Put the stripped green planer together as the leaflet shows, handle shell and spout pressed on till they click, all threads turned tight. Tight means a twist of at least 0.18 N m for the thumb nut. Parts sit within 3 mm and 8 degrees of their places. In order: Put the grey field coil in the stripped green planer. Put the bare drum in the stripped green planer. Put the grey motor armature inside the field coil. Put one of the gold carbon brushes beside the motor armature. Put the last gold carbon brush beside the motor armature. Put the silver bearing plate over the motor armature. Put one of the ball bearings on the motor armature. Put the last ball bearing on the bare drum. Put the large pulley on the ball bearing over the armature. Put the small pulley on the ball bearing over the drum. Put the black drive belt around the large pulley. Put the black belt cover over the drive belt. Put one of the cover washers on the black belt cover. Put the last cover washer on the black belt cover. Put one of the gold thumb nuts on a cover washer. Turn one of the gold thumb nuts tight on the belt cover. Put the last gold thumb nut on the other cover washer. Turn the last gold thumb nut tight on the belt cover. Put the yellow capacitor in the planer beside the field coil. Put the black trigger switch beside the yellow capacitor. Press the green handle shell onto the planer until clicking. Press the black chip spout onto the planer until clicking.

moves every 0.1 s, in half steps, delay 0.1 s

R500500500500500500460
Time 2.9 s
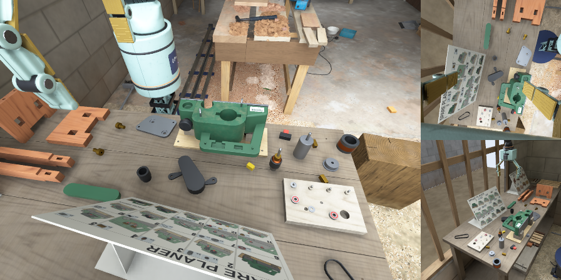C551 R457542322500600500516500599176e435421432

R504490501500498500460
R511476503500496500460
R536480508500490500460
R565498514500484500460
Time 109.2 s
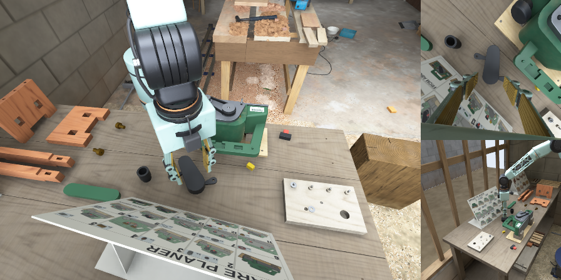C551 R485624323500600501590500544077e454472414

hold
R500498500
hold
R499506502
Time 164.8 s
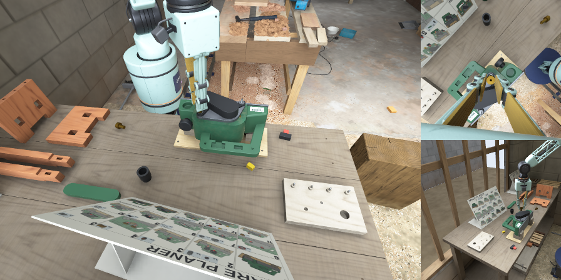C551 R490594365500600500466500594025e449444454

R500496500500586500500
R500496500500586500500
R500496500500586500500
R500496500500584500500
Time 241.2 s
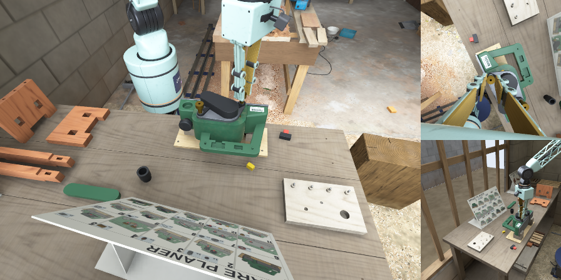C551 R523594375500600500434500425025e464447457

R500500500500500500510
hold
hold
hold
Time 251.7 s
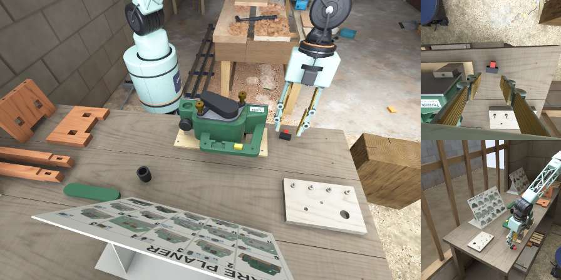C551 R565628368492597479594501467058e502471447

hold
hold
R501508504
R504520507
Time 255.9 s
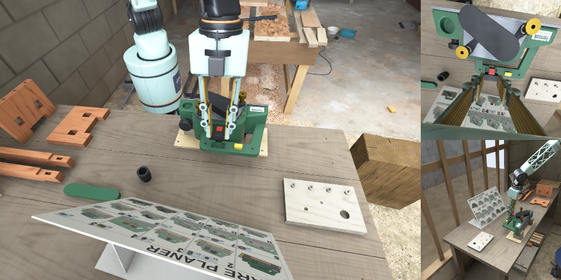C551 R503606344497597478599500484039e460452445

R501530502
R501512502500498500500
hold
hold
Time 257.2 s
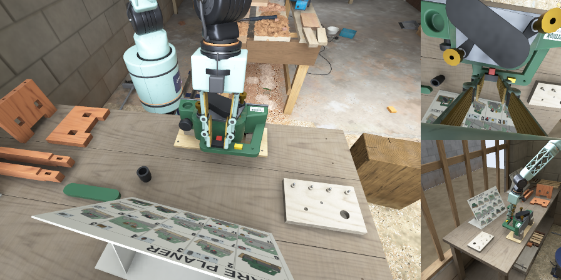C551 R503613344496597478599500484039e462454441

hold
hold
hold
R500496500500500500507
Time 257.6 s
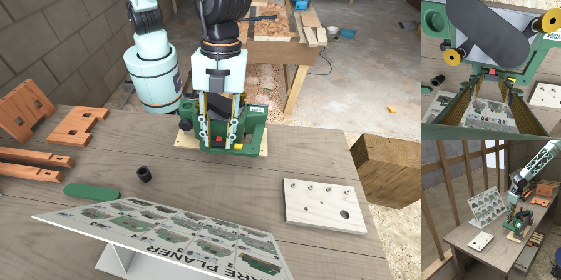C551 R503613344496597478599500484049e462454441

R500482500
R496468499500502500500
R473466494501510498500
R443476484503518495500
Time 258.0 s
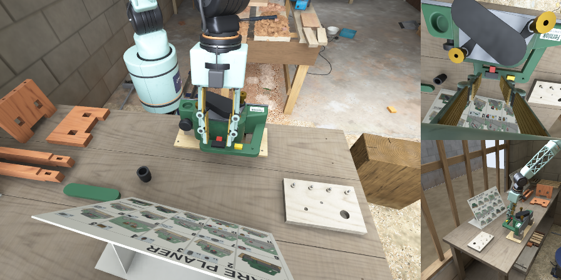C551 R501608344496597478598500481056e460453443

R415494476504528493500
R402508474503536491500
R393518472506542492500
R391518473506546492500
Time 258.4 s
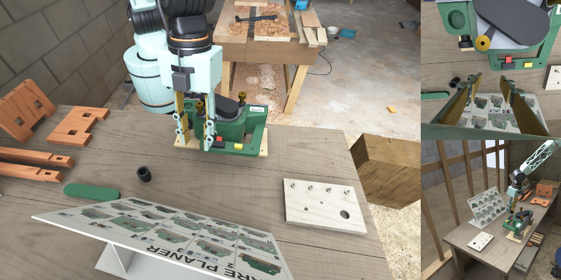C551 R482609339498598482591494458056e450452440

R393520470506550492500
R391518471506552492500
R393518470506552494500
R391518473507554496500
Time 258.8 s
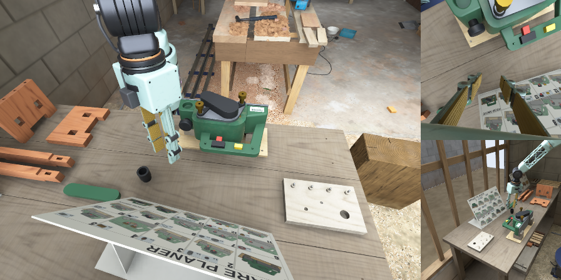C551 R460612332499599487569491429056e439454432

R393520472505554496500
R391518473505554496500
R393518470505554496500
R393520470508552498500
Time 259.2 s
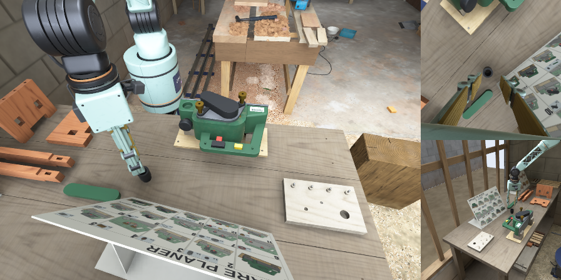C551 R441616327500600492541493409056e431457427

R393518470506550498500
R391518473506548500500
R393518472504544501500
R398520473504538501500
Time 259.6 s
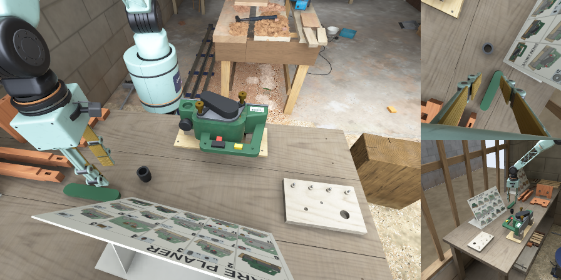C551 R416620321501600498503498400056e416464417

R414528478502532501500
R434534483503524503500
R463538488501514504500
R486532494
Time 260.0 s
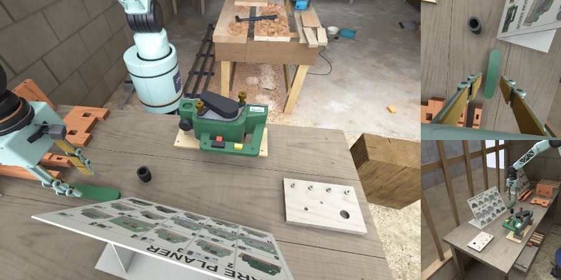C551 R402626317501600501484501401056e408470410

R500518500
hold
R501500502
hold
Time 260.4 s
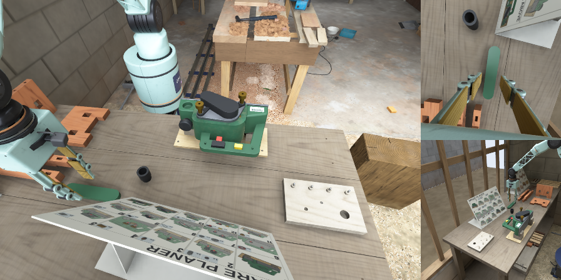C551 R402629317500600500484500401056e409471409

hold
hold
R506512498
R510524497
R510538497
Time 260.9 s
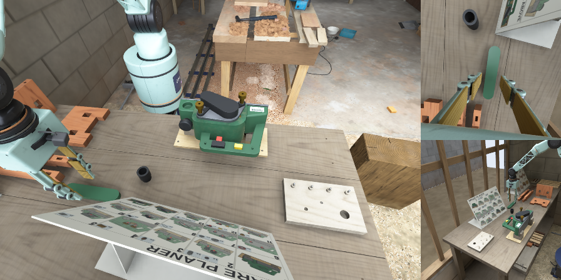C551 R402630317500600500484500401056e409472408

R506542498
R504540501
R502528501
R500512500
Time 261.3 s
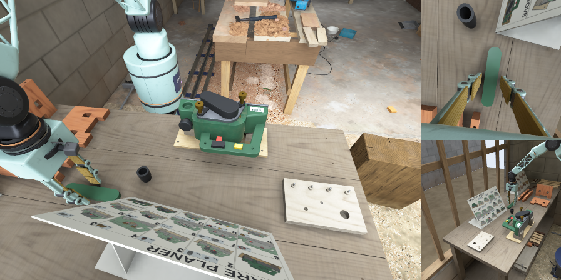C551 R403638317500600500485500401056e410476404

hold
R500502500500502500500
hold
R500500500
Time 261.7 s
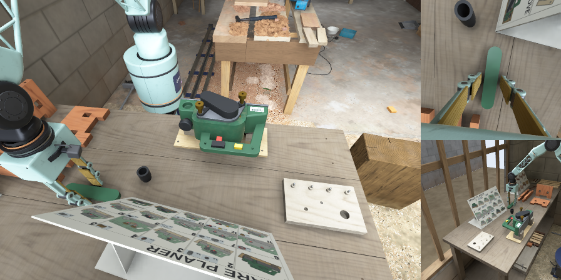C551 R403639316500600500484500401056e409476404

R500500500500500500460
R500500500500500500460
R500500500500500500460
R501500502500500500460
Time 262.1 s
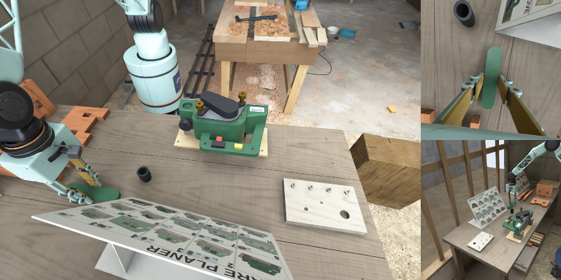C551 R403639316500600500484500401037e409476404

R500500500500500500490
R500500500500500500490
R500496500500500500490
R500482500
R502464501
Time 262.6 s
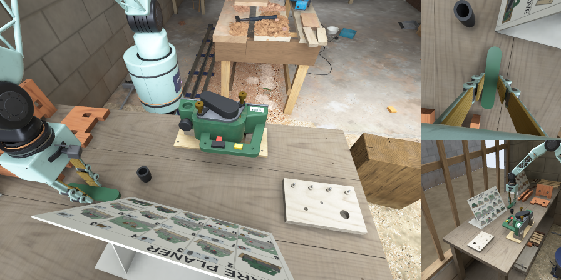C551 R403639317500600500484500401037e410475405

R511440503
R527424506
R557428514
R583444518
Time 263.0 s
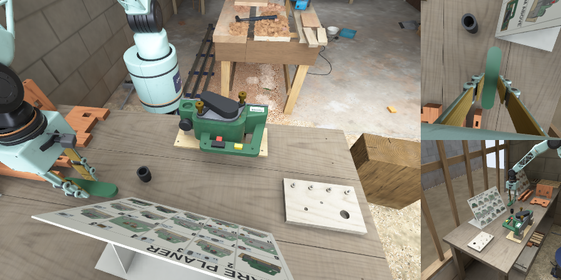C551 R407626317500600499484499401037e413468412

R601462523
R608472525
R611476527
R610476525
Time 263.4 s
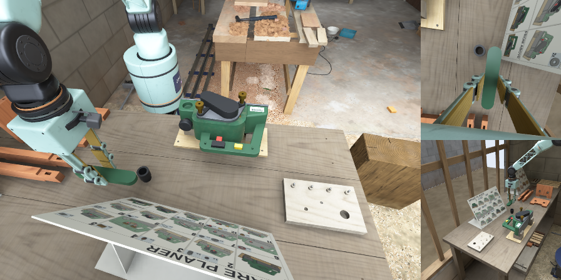C551 R428619322499600499483499401037e425463418

R608478525
R610478525
R608478525
R611476527
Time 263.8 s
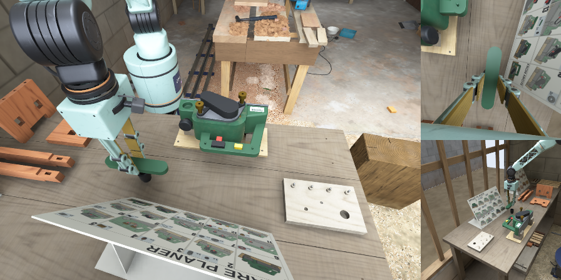C551 R450614328499600499483499401037e436460423

R608478525
R610478525
R610478525
R608478525
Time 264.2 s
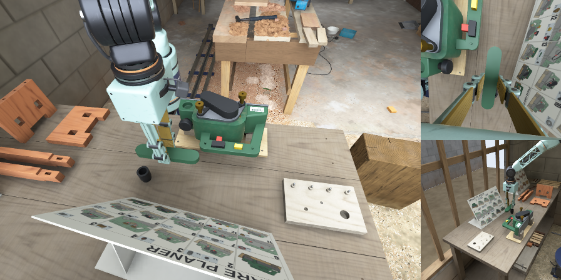C551 R472609333498600500483499401037e447459428

R608476525
R608478525
R608478525
R606484524
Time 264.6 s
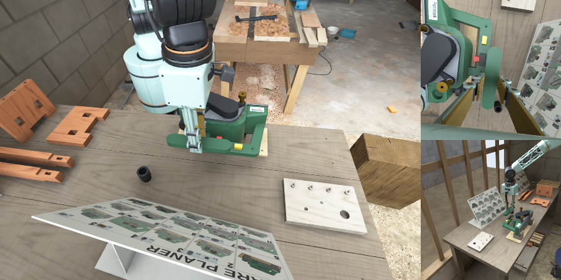C551 R495604339499600500483499401037e457459432

R586508522
R563534514
R533546507
R511538501
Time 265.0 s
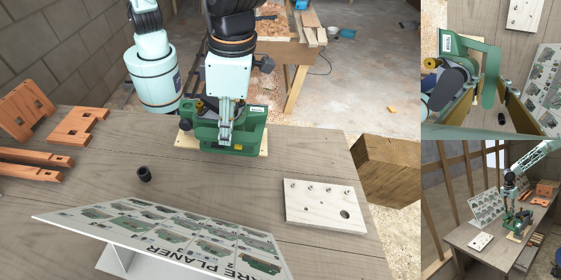C551 R510606342498600500484500401037e464461432

R500520500
hold
hold
R498500499
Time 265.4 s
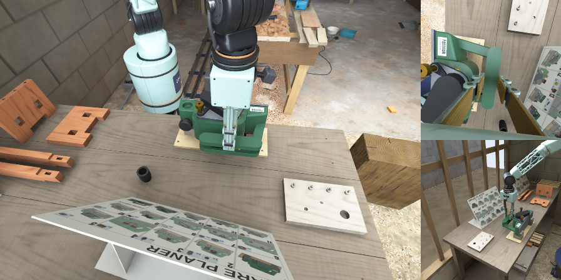C551 R512611343500600500484500401037e465463431

hold
hold
hold
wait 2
R500506500
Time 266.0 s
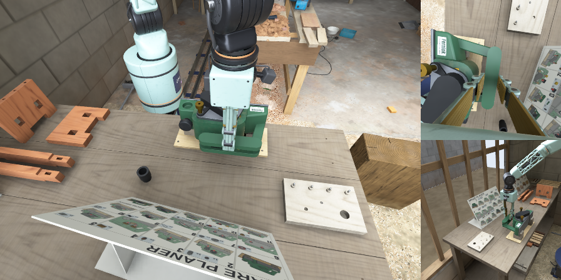C551 R511611342500600500484500401037e465463430

R500512500
R499518498
R500516500
R500518500
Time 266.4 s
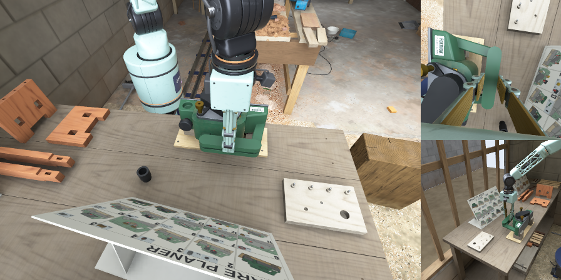C551 R511613342500600500484500401037e466463429

R500520500
R500520500
R500526500
R500528500
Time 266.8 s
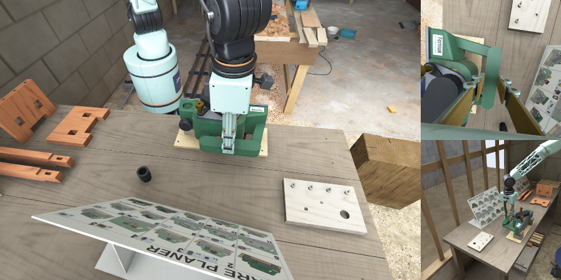C551 R511615343500600500484500401037e466464429

hold
hold
R502518499
R502510499
R502502499
R501496498
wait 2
R502496499500500500510
hold
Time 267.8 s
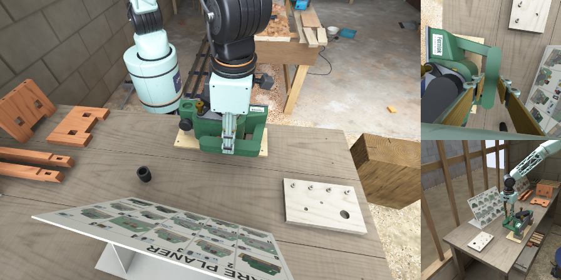C551 R511615343500600500484500401037e466464429

hold
hold
R501496502500500500509
R501480502
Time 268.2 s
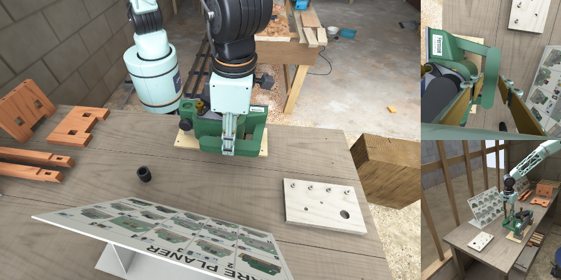C551 R511614342500600500484500401048e466464429

R495462504
R475446501498502501500
R448452493498506501500
R416474486500510500500
